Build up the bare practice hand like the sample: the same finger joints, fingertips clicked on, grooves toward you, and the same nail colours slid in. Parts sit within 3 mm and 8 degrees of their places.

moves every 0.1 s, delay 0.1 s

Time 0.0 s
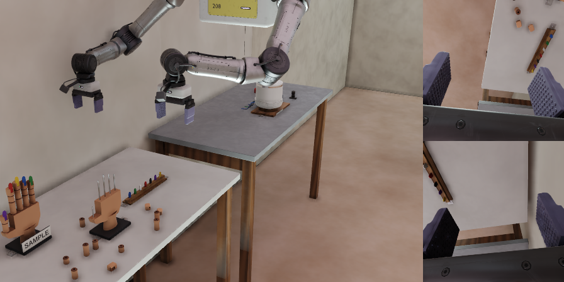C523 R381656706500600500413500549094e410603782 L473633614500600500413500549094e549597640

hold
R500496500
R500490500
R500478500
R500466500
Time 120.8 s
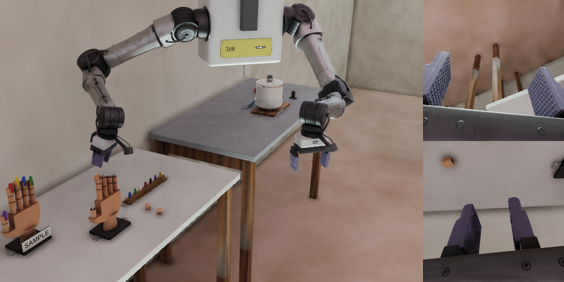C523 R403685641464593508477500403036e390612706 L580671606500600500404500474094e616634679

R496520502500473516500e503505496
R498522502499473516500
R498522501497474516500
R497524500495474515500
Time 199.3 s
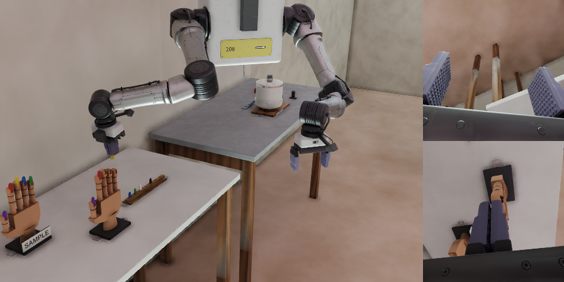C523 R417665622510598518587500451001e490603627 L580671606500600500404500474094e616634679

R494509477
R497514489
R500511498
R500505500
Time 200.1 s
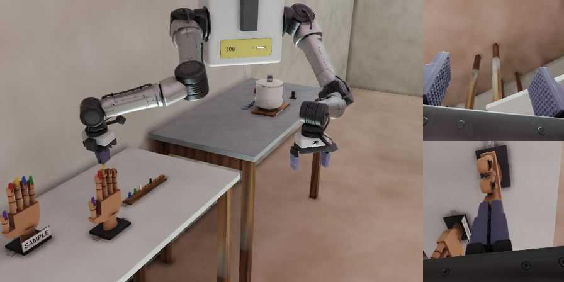C523 R414669614510598518587500451001e486605628 L580671606500600500404500474094e616634679

R500509500498500500500
R500510501
R500510500
R500509500
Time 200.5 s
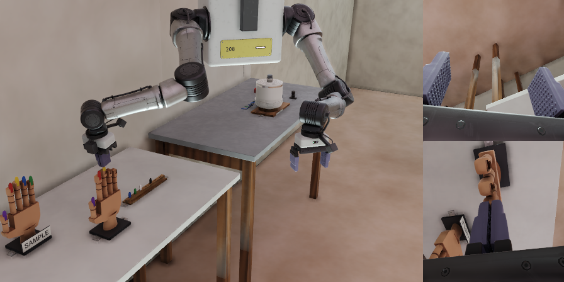C523 R414673614510598516587499451001e486607628 L580671606500600500404500474094e616634679

hold
hold
hold
hold
R500500500500500500517
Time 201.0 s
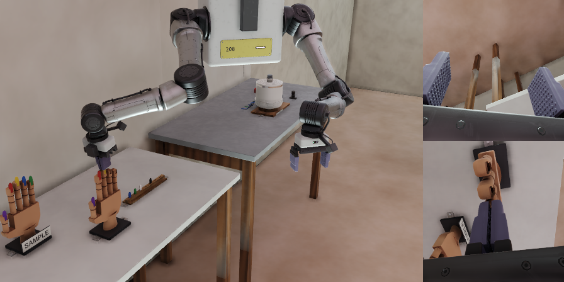C523 R414674614510598516587499451001e485608628 L580671606500600500404500474094e616634679

hold
hold
hold
hold
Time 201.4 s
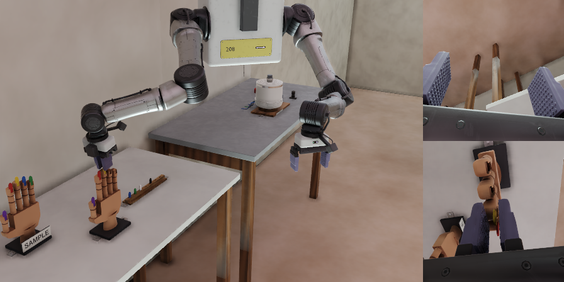C523 R414674614510598516587499451018e485608628 L580671606500600500404500474094e616634679

hold
hold
hold
R500494501
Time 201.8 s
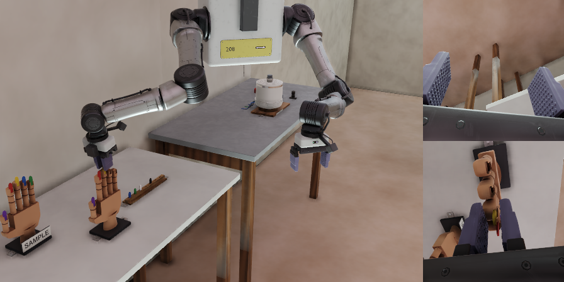C523 R414674614510598516587499451018e485608628 L580671606500600500404500474094e616634679

R500487504
R502484514499500501500
R504486526
R506497540498500501500
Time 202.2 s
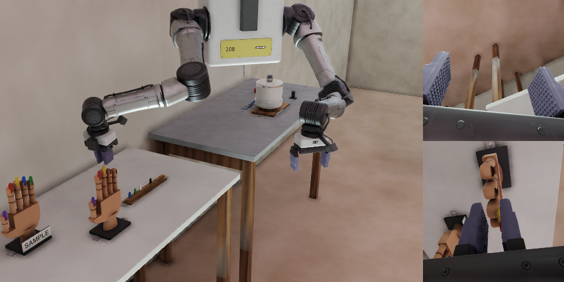C523 R415669620509598515587500451018e489606628 L580671606500600500404500474094e616634679

R506508547497500501500
R506517550497500502500
R506520548497500502500
R506524547496500502500
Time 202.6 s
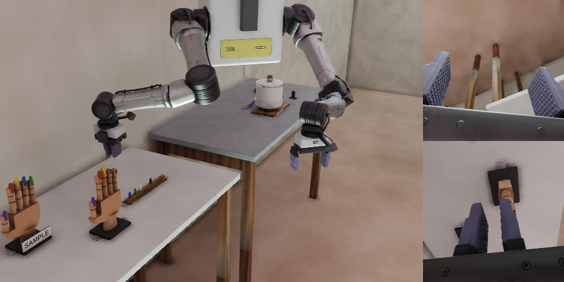C523 R419674639506599510587500451018e496611632 L580671606500600500404500474094e616634679

R506527545496500502500
R505533541496500502500
R505537536497500502500
R503542531497501502500
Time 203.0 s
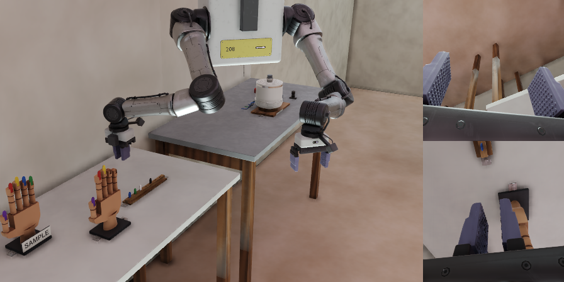C523 R422685654503600505587500451018e498618636 L580671606500600500404500474094e616634679

R503546525497501502500
R503549519497500502500
R502550514497500502500
R501548509498500501500
